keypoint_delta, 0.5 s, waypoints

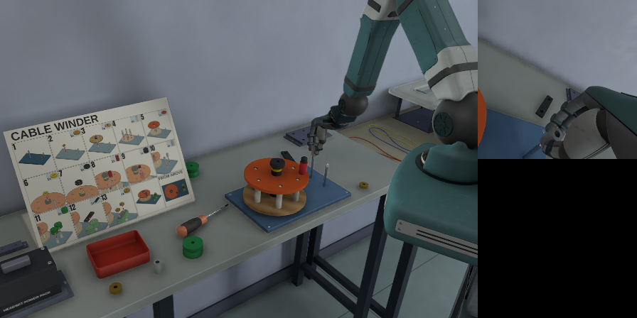R 260 667 1256, -11 99 0, -24 -3 97, 9, tips 14 34 124, 24 58 125, 6 58 125. Base. Camera 787, 2 49 87, 100 -3 0

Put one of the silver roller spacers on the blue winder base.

R496510500505501509508502492t501516494i498491496m500492496 B500500500
